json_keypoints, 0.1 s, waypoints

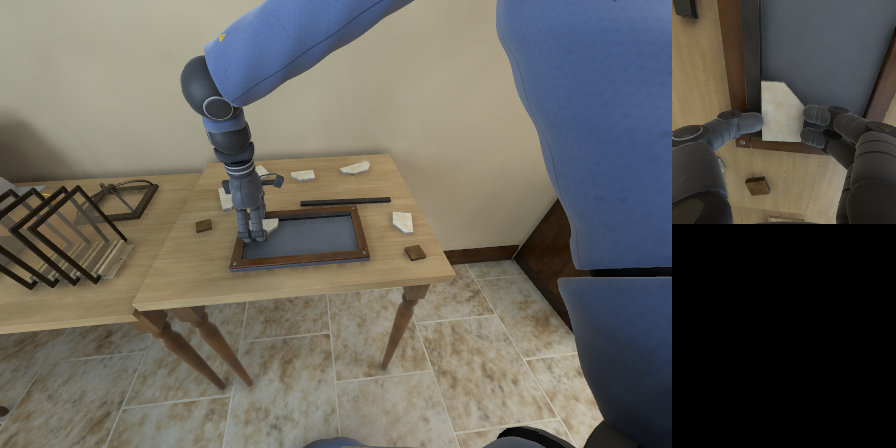R 642 139 25, 6 0 -100, -100 1 -6, 45, tips 0 -36 160, 15 31 160, -15 32 160. Base. Head -6 43. Camera 139 -11 485, 73 -8 -68, -11 -99 0
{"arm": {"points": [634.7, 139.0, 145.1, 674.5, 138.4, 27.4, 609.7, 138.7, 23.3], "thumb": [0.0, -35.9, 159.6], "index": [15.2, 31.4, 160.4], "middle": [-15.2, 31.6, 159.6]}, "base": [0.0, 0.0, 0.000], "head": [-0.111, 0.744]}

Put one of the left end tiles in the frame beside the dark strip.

{"arm": {"points": [636.9, 140.1, 144.4, 669.4, 139.9, 26.2, 619.5, 140.0, 23.1], "thumb": [0.0, -29.9, 157.6], "index": [15.2, 26.4, 158.4], "middle": [-15.2, 27.7, 158.5]}, "head": [-0.106, 0.744]}
